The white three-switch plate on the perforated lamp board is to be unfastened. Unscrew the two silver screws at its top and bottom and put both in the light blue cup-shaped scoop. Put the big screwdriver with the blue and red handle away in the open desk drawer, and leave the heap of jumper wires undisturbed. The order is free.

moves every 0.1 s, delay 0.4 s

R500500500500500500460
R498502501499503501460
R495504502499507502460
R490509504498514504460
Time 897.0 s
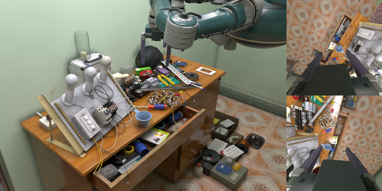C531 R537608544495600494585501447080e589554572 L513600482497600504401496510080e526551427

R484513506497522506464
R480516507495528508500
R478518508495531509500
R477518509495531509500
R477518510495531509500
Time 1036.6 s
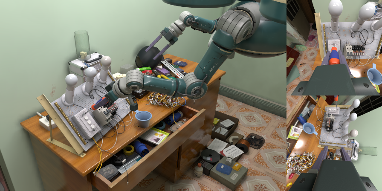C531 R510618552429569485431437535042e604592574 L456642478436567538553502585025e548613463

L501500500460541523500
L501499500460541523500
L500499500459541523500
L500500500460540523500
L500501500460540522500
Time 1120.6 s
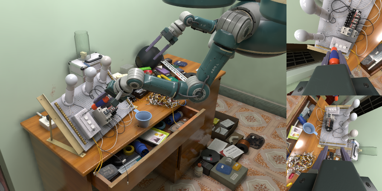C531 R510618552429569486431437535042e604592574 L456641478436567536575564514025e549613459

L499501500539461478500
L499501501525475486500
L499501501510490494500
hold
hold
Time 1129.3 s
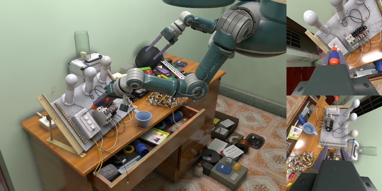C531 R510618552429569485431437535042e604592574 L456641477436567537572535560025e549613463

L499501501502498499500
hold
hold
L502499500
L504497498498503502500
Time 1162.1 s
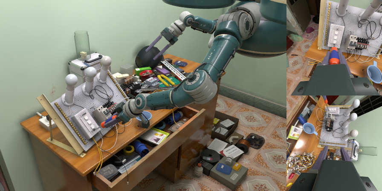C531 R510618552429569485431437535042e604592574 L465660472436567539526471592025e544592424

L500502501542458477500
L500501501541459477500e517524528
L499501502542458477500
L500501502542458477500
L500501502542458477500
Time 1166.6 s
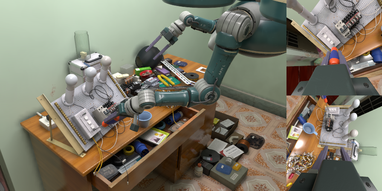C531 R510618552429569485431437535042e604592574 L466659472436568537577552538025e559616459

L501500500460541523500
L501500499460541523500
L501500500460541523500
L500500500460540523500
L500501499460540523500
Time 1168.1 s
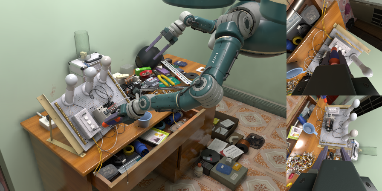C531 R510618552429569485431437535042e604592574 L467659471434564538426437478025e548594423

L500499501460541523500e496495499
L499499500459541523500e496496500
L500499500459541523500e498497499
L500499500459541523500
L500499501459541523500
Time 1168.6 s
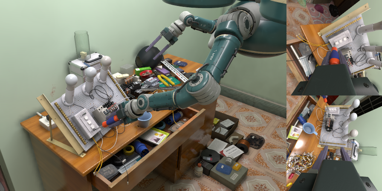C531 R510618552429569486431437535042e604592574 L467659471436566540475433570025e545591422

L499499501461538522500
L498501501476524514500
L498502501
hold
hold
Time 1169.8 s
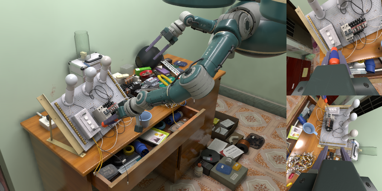C531 R510618552429569486431437535042e604592574 L466659472436567538568527568025e540587422

L499501501
hold
hold
L499501500516484491500
L499501500533468482500
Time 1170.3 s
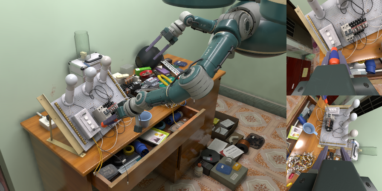C531 R510618552429569485431437535042e604592574 L465660472436567537568527568025e540587423

L499501500540460477500
L499501500541458476500
L500501501541458477500e516520505
L500502500542458477500
L500502500542459477500
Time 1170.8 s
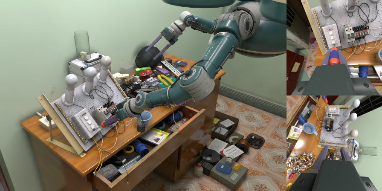C531 R510618552429569485431437535042e604592574 L465660472436567538554503584025e541589423

L500502501542459477500
L500502501541459477500e521528520
L500501502542458477500
L500501502541459477500
L500501502542459477500
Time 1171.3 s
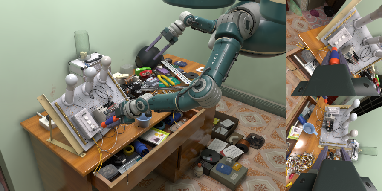C531 R510618552429569485431437535042e604592574 L465660472436565540476433571025e549597425

L500501502542459477500
L500501502541459477500
L500501502541459477500
L500501502541459477500
L500501502541459477500
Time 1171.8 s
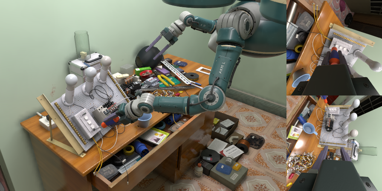C531 R510618552429569486431437535042e604592574 L466660472434565538426437478025e558610436

L499501502541459477500e499506536
L499501502541459477500
L499500502542458477500
L499500502541459477500
L499500501541459477500
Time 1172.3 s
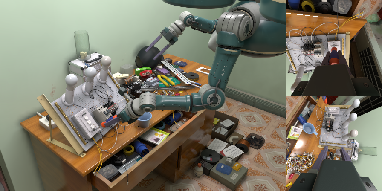C531 R510618552429569486431437535042e604592574 L466660472433565537459509409025e561616452

L499500501541459477500e487494529
L499501501541459477500e489494521
L499500501541459477500e493497509
L499501501542459477500e497500497
L499501501541459477500e498500494
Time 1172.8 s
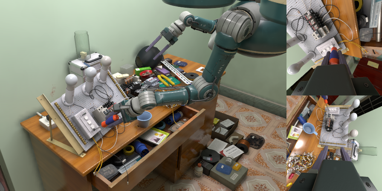C531 R510618552429569486431437535042e604592574 L466660472434567536539570441025e558616468

L499501500541460477500e497499495
L498501500541459476500e496499498
L499501500541459476500e496500499
L499501500541460477500e498500499
L499501500541459477500
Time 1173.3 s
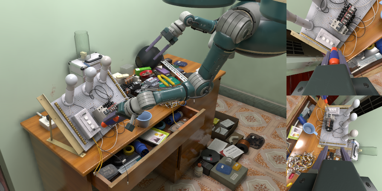C531 R510618552429569485431437535042e604592574 L465660472435567537576553538025e555615472

L499501500541459477500
L499501501538462478500
L499501501524476487500
L499501501510490494500
hold
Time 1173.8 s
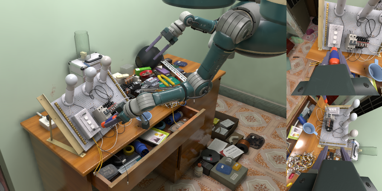C531 R510618552429569485431437535042e604592574 L465660472436566539530475592025e553614473

hold
hold
L502499499
L504496498497504502500
L504496498483517510500
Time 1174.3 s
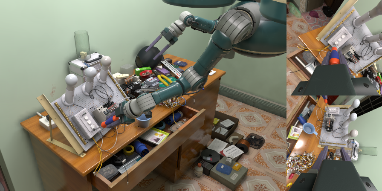C531 R510618552429569485431437535042e604592574 L465660472436566539487440579025e550612478

L501498499469531518500
L500499500461539522500
L499499500459541523500
L500499501459541523500
L500499501460541523500
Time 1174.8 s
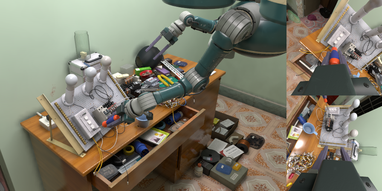C531 R510618552429569486431437535042e604592574 L467659471436566539505453588025e552613477

L500499501460541523500
L500500500460540523500
L501500500460541523500
L501500500460541523500
L501500500460541523500
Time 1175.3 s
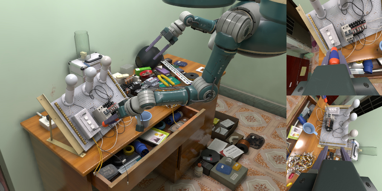C531 R510618552429569485431437535042e604592574 L466659472436568537571531563025e558616465

L501500501460541523500
L501500500460541523500
L500500500460540523500
L500500500460540523500
L500500500460541523500
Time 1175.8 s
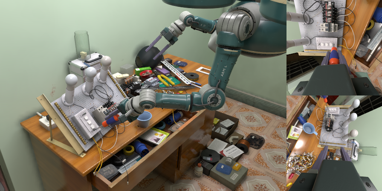C531 R510618552429569485431437535042e604592574 L467659472435567536559574468025e561616450

L500500499460541523500
L500500499459541523500
L501500499459541523500
L500500499459541523500
L500500499460541522500
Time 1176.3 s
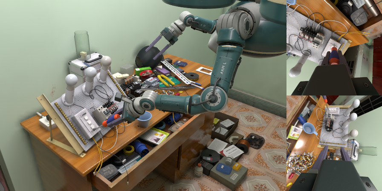C531 R510618552429569485431437535042e604592574 L467659472433565536483534407025e559609435

L500500499460540522500
L499500499459541523500e488485494
L499500499459541523500e493492498
L499499500460540522500e495494499
L499499500460541523500e494494498
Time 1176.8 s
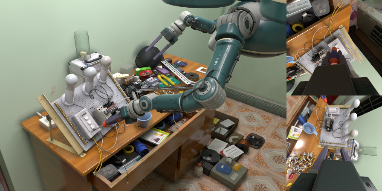C531 R510618552429569485431437535042e604592574 L467659471434564538427455449025e551597424

L499499500459541523500e494494498
L499499500459541523500e495494499
L500499500459541523500e496495500
L500499500459541523500e496496500
L499499500459541523500e497497500
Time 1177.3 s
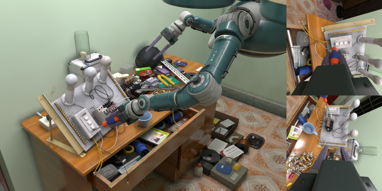C531 R510618552429569486431437535042e604592574 L467659471435565540453425546025e547592422

L499499501459541523500
L500499501459541523500
L500499501462538521500
L499501501476524514500
L498502501490510506500
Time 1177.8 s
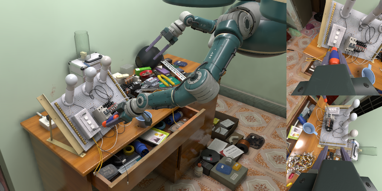C531 R510618552429569486431437535042e604592574 L466659471436567539532477592025e544590422

hold
L499500500
hold
hold
L499501500
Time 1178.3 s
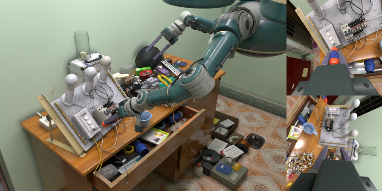C531 R510618552429569486431437535042e604592574 L466659472436567538569528567025e541586422

L498502501
L498502501
L498501501
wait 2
L499501500516484491500
L499501500533467482500
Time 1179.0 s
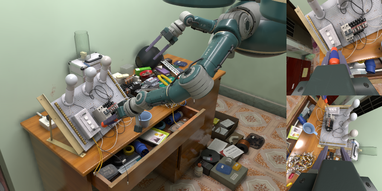C531 R510618552429569486431437535042e604592574 L465660472436567537568527568025e540587423

L499501500541459477500
L499501500541459477500
L499501500541458477500
L500502501541458477500
L500502501541459477500
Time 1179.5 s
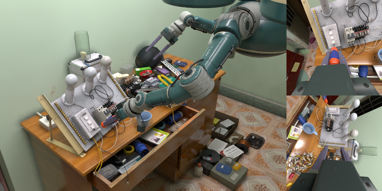C531 R510618552429569485431437535042e604592574 L465660472436567538554503584025e541588423

L500502501541459477500
L500502501542458477500
L500502501542458477500
L500501501542458477500
L500501502541459477500e515524529
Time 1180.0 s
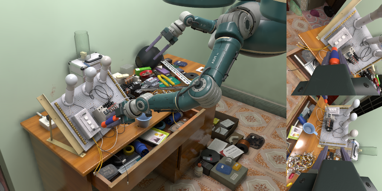C531 R510618552429569485431437535042e604592574 L465660472436566539476434571025e549597425

L500501502542459477500
L500501502541459478500
L500501502541459478500
L499501502541459477500
L499500502541459477500
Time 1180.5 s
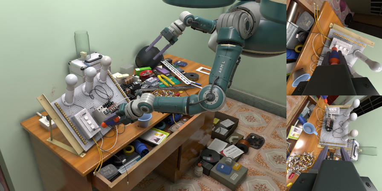C531 R510618552429569486431437535042e604592574 L466660472434565538425437478025e558609436

L499500502541459477500
L499501502541459478500e496504536
L499501501541459478500
L499500502541459477500
L498500501541459477500
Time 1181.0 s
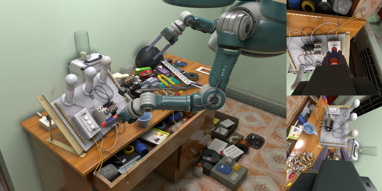C531 R510618552429569486431437535042e604592574 L466660472433565536460510409025e561616451

L498500501541459477500
L499500501541459477500
L499501501541459477500e492497510
L499501501541460478500e497500499
L499501500541459477500e498500494
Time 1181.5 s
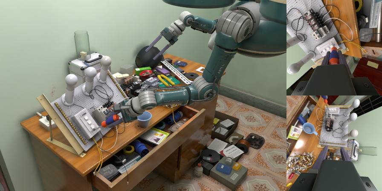C531 R510618552429569486431437535042e604592574 L466660472434567535540570441025e558616467

L498500500541459476500e497499495
L498501500541460477500e497499496
L499501500541460477500e497500499
L499501500541459477500e497500499
L499501500541459477500
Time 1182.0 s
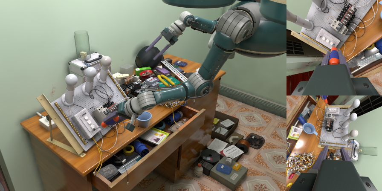C531 R510618552429569485431437535042e604592574 L466660472435567537576553538025e555615472

L499502500541459477500
L499501500538462478500
L499501501524476486500
L499501501510490494500
hold
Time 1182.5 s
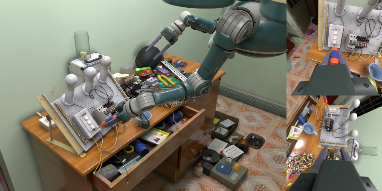C531 R510618552429569485431437535042e604592574 L465660472436566539530475592025e554614473

hold
L502499499
L504496498497504502500
L503496498483517510500
L501497499468531518500
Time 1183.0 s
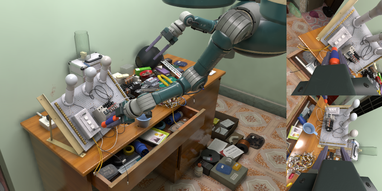C531 R510618552429569485431437535042e604592574 L466660472436566539487440579025e550612478

L500499500461539522500
L500499500460541523500
L500499500460541523500
L500499500460541523500
L500500501460540523500
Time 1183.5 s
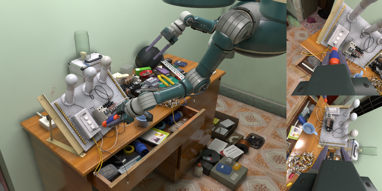C531 R510618552429569486431437535042e604592574 L467659471436566539513460591025e553614475

L500500501460540523500
L501500501459541523500
L501500500459541523500
L501500500460541523500
L500500500460541523500
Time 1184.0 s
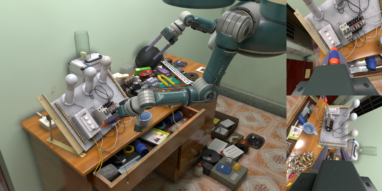C531 R510618552429569485431437535042e604592574 L467659471436567537573539556025e559617462

L500500500460540523500
L501500500460541523500
L501500500460541523500
L500500499460540522500
L500501499460540522500
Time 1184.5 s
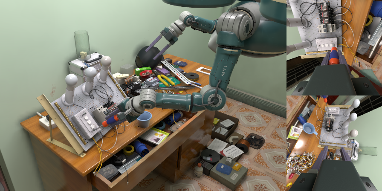C531 R510618552429569485431437535042e604592574 L467659472435567535553574458025e561615446

L500500499460541523500
L500500499460541523500
L500500499460540522500e481474481
L500500499459541522500
L500500499460541522500
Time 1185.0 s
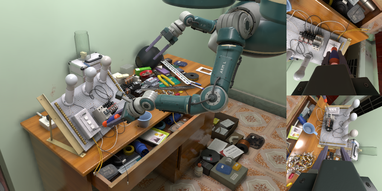C531 R510618552429569485431437535042e604592574 L467659472433565536475526407025e558607432

L500500499460541523500e491489495
L499499499460540523500e497496498
L499499500460540523500e496496499
L499499500459541523500e494494499
L499499500459541523500e494494499
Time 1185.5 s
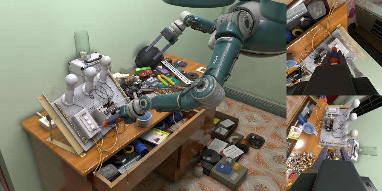C531 R510618552429569485431437535042e604592574 L467659471434564538425448459025e549594423

L499499500459541523500e495495499
L499499500459541523500e495495499
L500499500459541523500e497496499
L500499501459541523500e497497500
L499499501459540523500
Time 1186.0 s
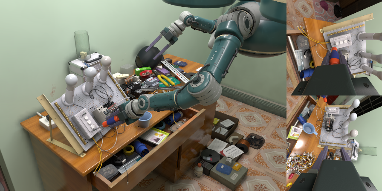C531 R510618552429569486431437535042e604592574 L467659471435565540460427555025e546591422

L499499501459541523500e492492500
L500500501462539521500
L499501501476525514500
L498501501
L499501500498501501500
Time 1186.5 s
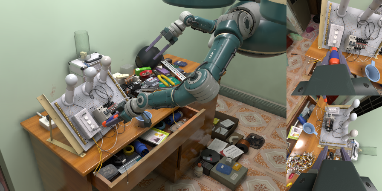C531 R510618552429569486431437535042e604592574 L467659471436567538540486591025e544589422

hold
hold
L499501501
L498502502
L498502502
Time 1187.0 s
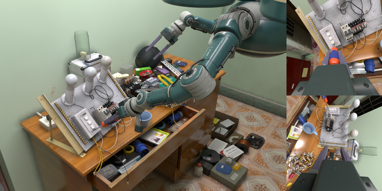C531 R510618552429569486431437535042e604592574 L466659472436567538568527568025e541587422

L498502501
hold
hold
hold
L499501500516484491500
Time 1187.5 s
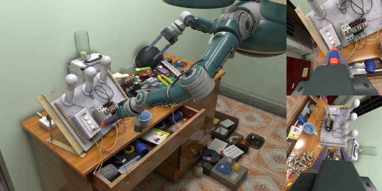C531 R510618552429569486431437535042e604592574 L465660472436567537568527568025e541588423

L499501500533468482500
L499501500540460477500
L499501500541458476500
L500502500541458477500
L500502500541458477500
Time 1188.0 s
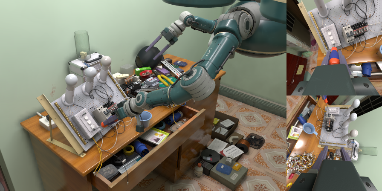C531 R510618552429569485431437535042e604592574 L465660472436567538559511580025e541588423

L500502500542458477500
L500502501542459477500
L500502501541459477500
L500501501542459477500
L500501502542458477500
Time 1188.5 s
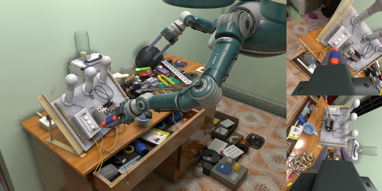C531 R510618552429569486431437535042e604592574 L466660472436566539483438577025e548596425

L500501502542458477500
L500501502542459477500
L499501502542459477500
L499501502541459477500e506515535
L499501502541458477500
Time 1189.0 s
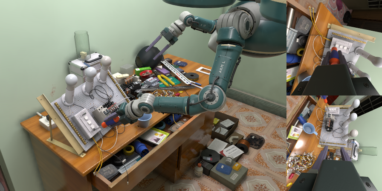C531 R510618552429569486431437535042e604592574 L466660472434564538427432488025e557608434

L500501502541459478500
L499501502542459477500
L499500502542458477500
L499500502542458477500
L499500501542458477500e490497533
